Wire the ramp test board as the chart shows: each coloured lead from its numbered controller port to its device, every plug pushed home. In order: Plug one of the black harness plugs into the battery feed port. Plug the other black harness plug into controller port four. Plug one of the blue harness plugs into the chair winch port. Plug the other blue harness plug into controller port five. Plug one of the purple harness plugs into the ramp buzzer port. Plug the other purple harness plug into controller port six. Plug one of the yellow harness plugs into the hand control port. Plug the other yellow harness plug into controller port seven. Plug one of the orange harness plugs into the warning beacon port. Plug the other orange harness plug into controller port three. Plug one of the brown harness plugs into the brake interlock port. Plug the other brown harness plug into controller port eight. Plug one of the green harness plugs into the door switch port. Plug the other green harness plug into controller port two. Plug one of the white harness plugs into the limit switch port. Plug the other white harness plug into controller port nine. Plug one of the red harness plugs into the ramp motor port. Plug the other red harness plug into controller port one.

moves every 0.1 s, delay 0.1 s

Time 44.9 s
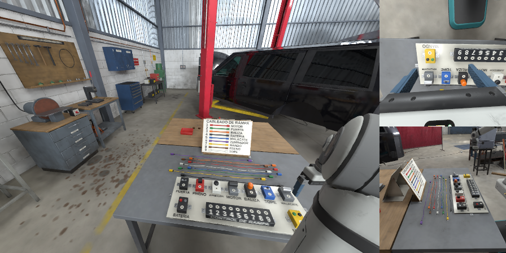C528 R620621329500600500400500502110e555527273 E501527

hold
B500500496
B500500487
B500500472
R501500499 B500500454
B500500436
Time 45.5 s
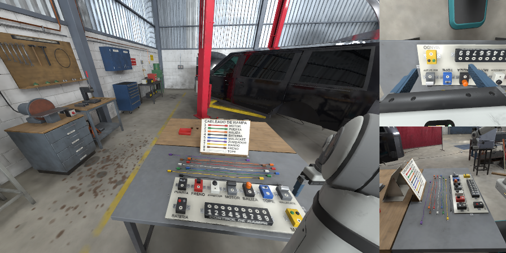C528 R620621329500600500400500502110e554527273 E501527

R501500499 B500500422
B500499409
B501499397
R501500499 B501498388
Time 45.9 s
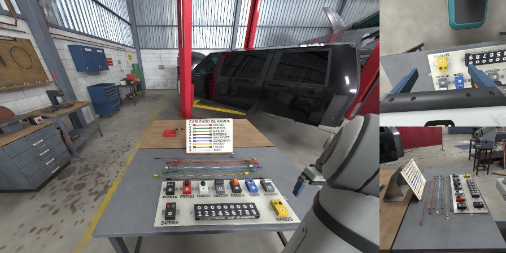C528 R620621329500600500400500502110e554527273 E501527

R501500500500501500500 B501498385
R500500499 B500498384
B501496390
B500497399
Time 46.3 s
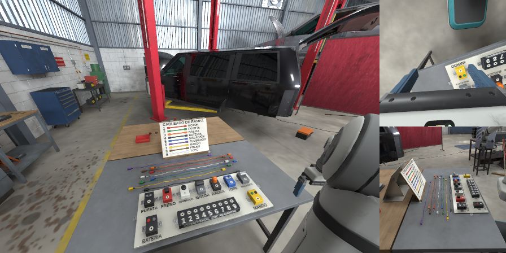C528 R621620329500600501400500503110e554527274 E501527

B499497408
B500495421
R500500501 B501494438
B499496458
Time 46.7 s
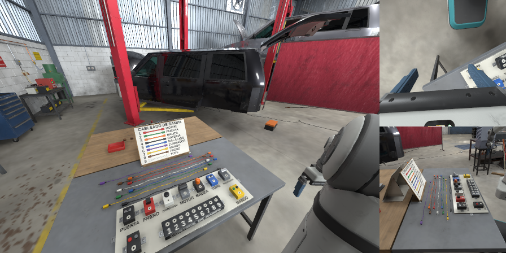C528 R620621329500600500400500503110e554527272 E501527

R496498498500499500500 B501495473
R499499500 B509494485
B520494492
R500501503 B532496500
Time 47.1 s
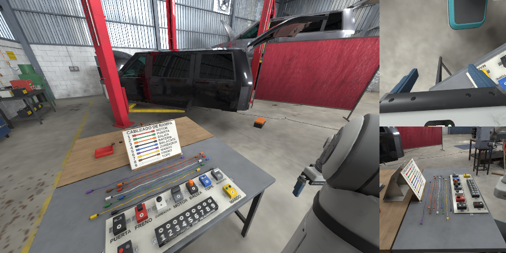C528 R620621329500600501400500502110e554527273 E501527

B541497509
R499500502 B544498513
B542498513
B535499513
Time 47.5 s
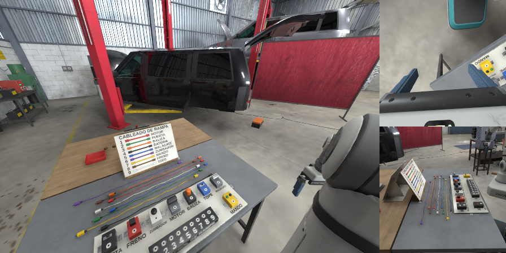C528 R620621329500600500400500502110e555527270 E501527

B525499513
B513499514
B505499521
B501499530
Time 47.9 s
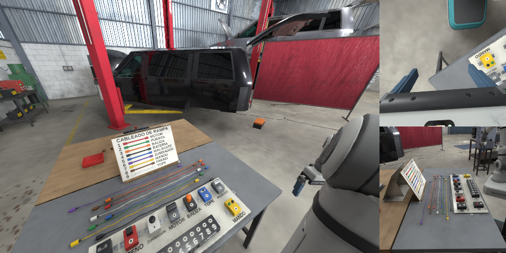C528 R620621329500600500400500502110e555527272 E501527

B501500544
R499501502 B500500559
B500499576
R499500500 B500500590
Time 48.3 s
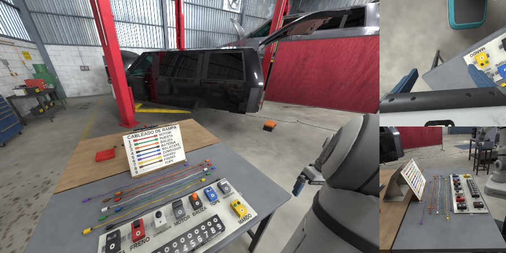C528 R620621330500600500400500502110e555527273 E501527

B501500602
B501500608
R500500500 B501500612
B502502609
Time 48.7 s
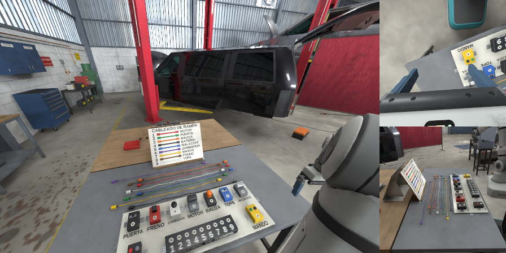C528 R619621330500600500400500502110e555527273 E501527

B501501601
R501500499 B500500590
B501503573
R499500502 B501504556
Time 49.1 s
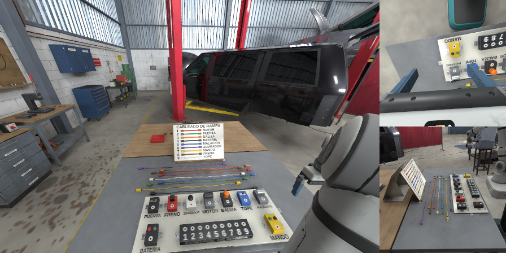C528 R619621330499600500400499502110e554527274 E501527

R500500501 B500502536
R504500496
hold
R499500501
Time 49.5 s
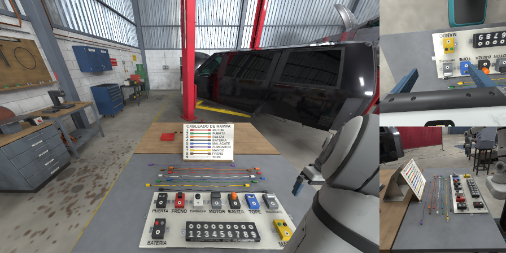C528 R620621330500600500400500502110e555527273 E501527

hold
hold
hold
hold
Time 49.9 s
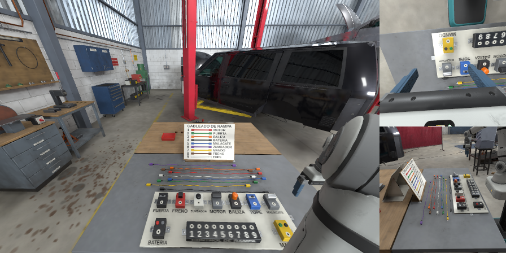C528 R620621329500600500400500502110e555527273 E501527

hold
hold
hold
B500500500 E500507
E499528
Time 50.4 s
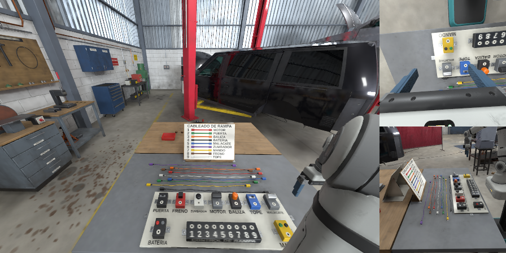C528 R620621329500600500400500502110e555527273 E501527

E497555
E496573
E496569
E497547
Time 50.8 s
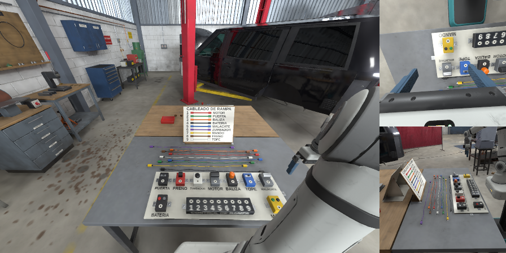C537 R619617331500600500400500502110e554523274 E501536

hold
hold
hold
hold
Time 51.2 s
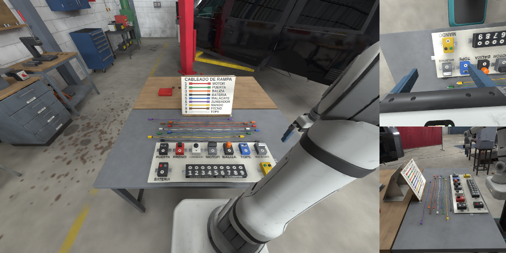C546 R618613334500600500400500501110e554519276 E500546

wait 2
R493496502501500500460
R484492505502499500460
R469484509504498499460
R457478513506497500460
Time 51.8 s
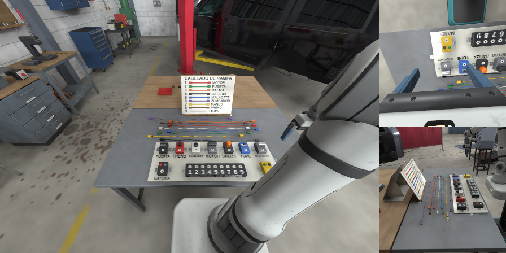C547 R615611335500600502400500500098e552518275 E500546

R449473516508497500460
R445471518508496501460
R443471518508496501460
R443471518508496501462
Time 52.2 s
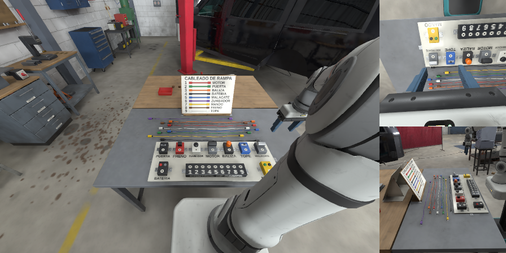C547 R596601341500599511400501496062e540516265 E500546

R443471518509496501500
R443471518509496502500
R446472518508496502500
R451474516507497502500
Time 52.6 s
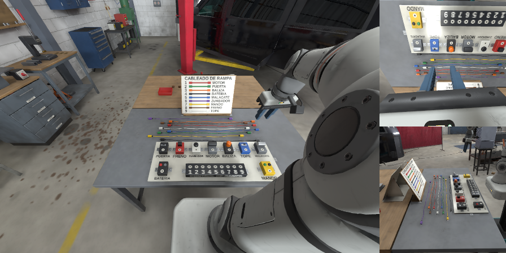C547 R573589348499597523400501490026e532516253 E500546

R463480513505498502500
R476487508504498501500
R488494505502499501500
hold
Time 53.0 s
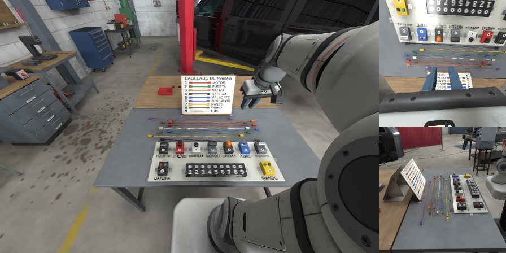C547 R557581354497595530401501487024e532517248 E500546

hold
hold
R508502504499498500500
R518506510496496499500
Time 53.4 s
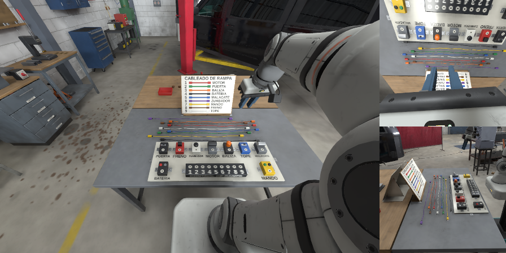C547 R556581354496595530401500487024e532517247 E500546

R530520517489489497500
R538534522481482495500
R541548524474474491500
R541555524470470487500
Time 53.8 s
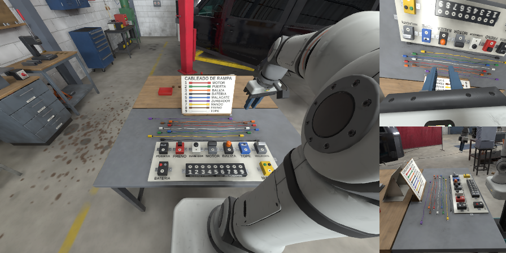C547 R569590361497599511405500468024e541517273 E500546

R539558523470467482500
R539559523472467478500
R539559523476467475500
R538559523479467474500
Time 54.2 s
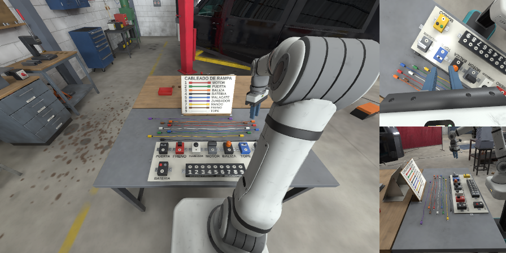C547 R583611369520595477425500433024e547524298 E500546

R537558521484471475500
R535559519488475477500
R533560517493480481500
R531560514495483484500
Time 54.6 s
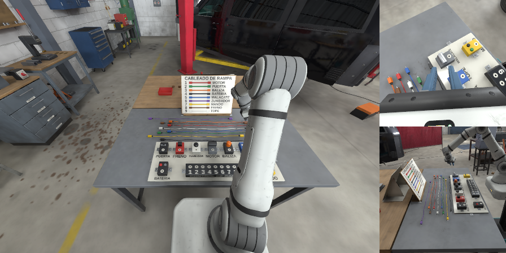C547 R599636377560575471457499410024e549537321 E500546

R530558513497486487500
R527555511498488488500
R521543509499491491500
R513528506500493494500
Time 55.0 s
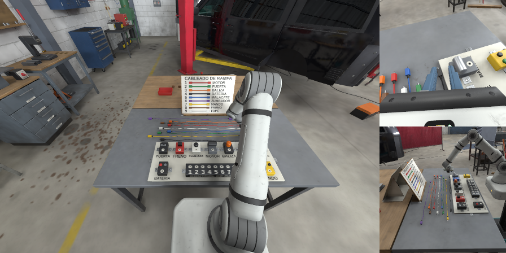C547 R613662383579558481478499403024e554556339 E500546

R506512503501496497500
hold
R500500500
hold
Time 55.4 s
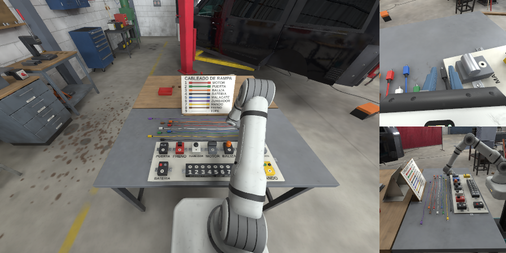C547 R615667384582555485482500402024e555559341 E500546

R500501500
R502504500
R504509500
R507515499
R509519499
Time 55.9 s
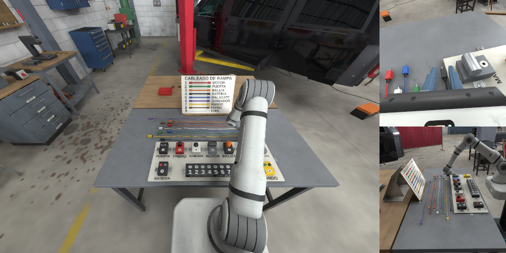C547 R616669384582555485482500402024e556560341 E500546

R508518498
R506512499
R503506499
R501502501
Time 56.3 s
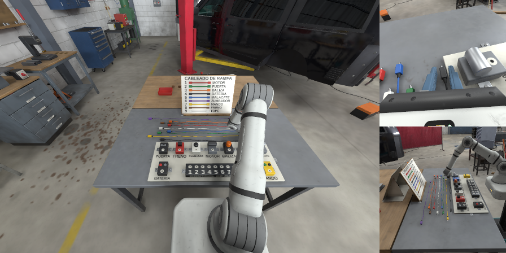C547 R619676383582555485482500402024e558565344 E500546

R502502505
R502502509
R503502512
R503502512
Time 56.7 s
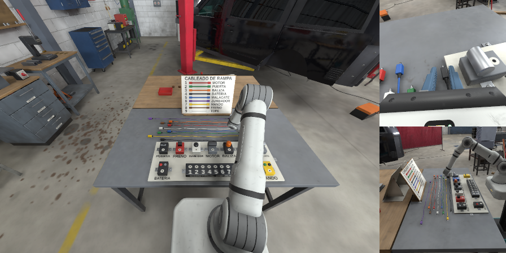C547 R619676385582555484481499402026e559566345 E500546

hold
hold
R500503500
R499505499
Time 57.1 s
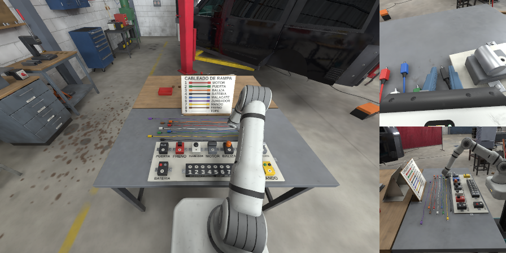C547 R620677388582555485482500402025e559568345 E500546

R500505499
R500502500
hold
R500499500500500500476
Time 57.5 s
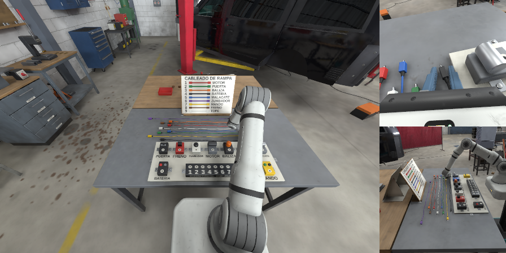C547 R620678387582555485482500402024e559569346 E500546

hold
hold
hold
hold
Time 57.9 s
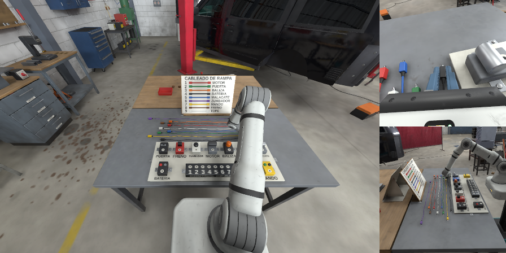C547 R620678387582555485482500402013e559569346 E500546

hold
R498495500
R496487500500501500500
R489473499501506503500
R482461498502512506500
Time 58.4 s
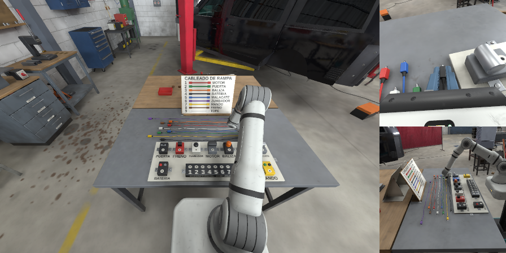C547 R619676387582555485482500402013e558567345 E500546

R473450497504520511500
R466444495505526514500
R461440495507530515500
R459440494508531515500
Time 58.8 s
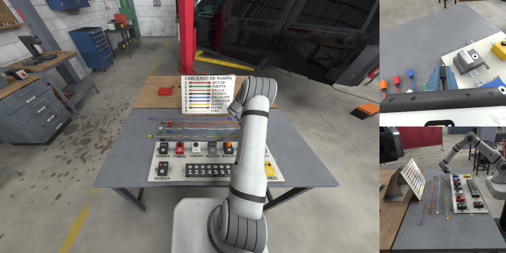C547 R609657386569566469458501409013e554555338 E500546

R456447491510532514500
R453456487512532513500
R446472480514532512500
R439486474515532510500
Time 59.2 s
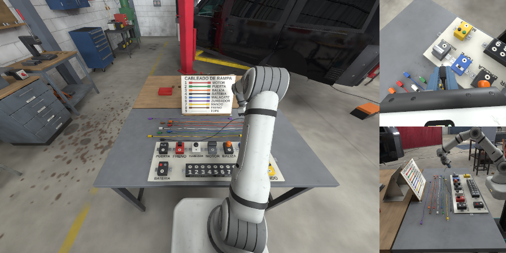C547 R591636383538582457424501435013e551544328 E500546

R434496469515532509500
R432499469516532507500
R432500468517532505500
R432500468518532503500
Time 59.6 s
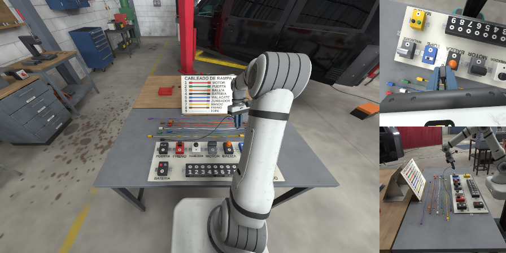C547 R566632372510594466403501474013e546531313 E500546

R432500468518532501500
R432500468518532500500
R432501468518532498500
R433501469517531496500
